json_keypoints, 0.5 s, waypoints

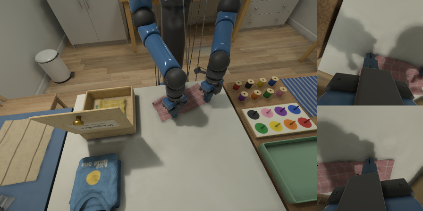R 462 -106 15, 4 1 -100, 42 -91 0, 2. L 397 76 15, 5 1 -100, 42 -91 1, 2. Base. Camera 826 -203 609, -58 4 -81, 13 99 -4
{"right": {"points": [457.4, -107.4, 135.0, 457.1, -95.7, 15.1, 466.4, -115.8, 15.1]}, "left": {"points": [391.9, 75.2, 135.3, 402.0, 66.2, 15.6, 392.9, 86.1, 15.3]}, "base": [0.0, 0.0, 0.000]}

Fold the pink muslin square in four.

{"right": {"points": [454.8, -110.4, 145.2, 455.7, -97.2, 25.3, 466.1, -119.8, 25.5]}, "left": {"points": [388.4, 81.6, 144.6, 399.4, 73.8, 24.9, 389.9, 94.5, 24.8]}, "base": [0.1, -0.1, 0.000]}
